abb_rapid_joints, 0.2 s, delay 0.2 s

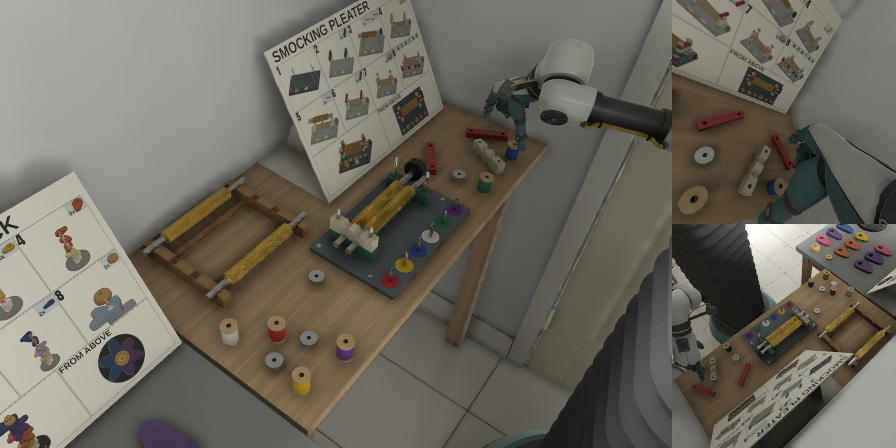R joints -4 31 100 0 -74 51, 403 -471 87, -6 -5 -100, 72 -70 -1, 72, tips 15 -12 123, 15 106 123, 6 43 74, -10 40 66, -22 39 60. Torso joints 408. Base. Camera 367 565 789, 24 -66 -71, -93 -38 3
MoveAbsJ [-3.5,31.2,99.7,0.1,-73.8,51.1], vmax, fine, tool0;
g_MoveTo 72.1;
Set_thumb [14.8,-12.4,122.8];
Set_index [14.9,106.0,123.4];
Set_middle [6.0,43.3,74.3];
Set_ring [-9.5,40.1,66.1];
Set_little [-21.7,39.3,59.5];
Set_torso [407.7];
Set_base [0.0,0.0,0.0];

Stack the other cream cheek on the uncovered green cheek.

MoveAbsJ [-1.7,29.6,94.2,1.7,-66.0,50.3], vmax, fine, tool0;
g_MoveTo 72.0;
Set_thumb [14.9,-12.5,122.8];
Set_index [14.9,105.5,123.2];
Set_middle [6.0,43.2,74.0];
Set_ring [-9.5,40.1,66.2];
Set_little [-21.5,39.3,59.6];
